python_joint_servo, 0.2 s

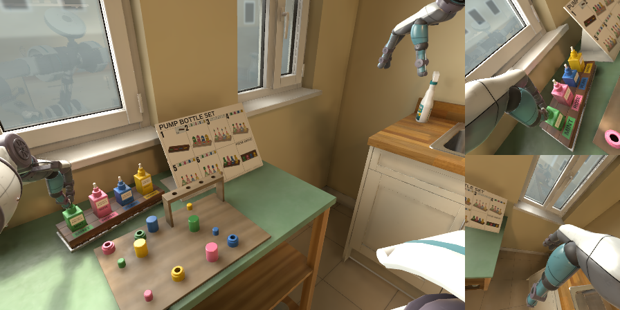R joints 128 53 -54 104 -105 105 -136, 706 -281 1320, 0 0 -100, 100 0 0, 119, tips 21 -14 152, 30 130 154, 6 130 155. L joints 125 80 -94 74 101 -51 -15, 760 726 991, 6 -1 -100, -99 9 -6, 0, tips 22 -45 153, 25 -68 155, 9 -56 79. Torso joints 394. Base. Camera 36 400 1455, 86 -21 -46, -24 -97 -2
right.servo_j([2.229, 0.918, -0.940, 1.816, -1.826, 1.837, -2.377])
right.gripper.move(0.119)
right.move_thumb(0.021, -0.014, 0.152)
right.move_index(0.030, 0.130, 0.154)
right.move_middle(0.006, 0.130, 0.155)
left.servo_j([2.175, 1.396, -1.639, 1.286, 1.760, -0.888, -0.266])
left.gripper.move(0.000)
left.move_thumb(0.022, -0.045, 0.153)
left.move_index(0.025, -0.068, 0.155)
left.move_middle(0.009, -0.056, 0.079)
torso.move(0.394)
base.move(0.000, 0.000, 0.000)

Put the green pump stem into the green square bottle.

right.servo_j([2.226, 0.918, -0.941, 1.816, -1.827, 1.835, -2.377])
left.servo_j([2.214, 1.394, -1.690, 1.281, 1.782, -0.882, -0.282])
left.move_thumb(0.022, -0.044, 0.153)
left.move_index(0.025, -0.069, 0.155)
torso.move(0.395)
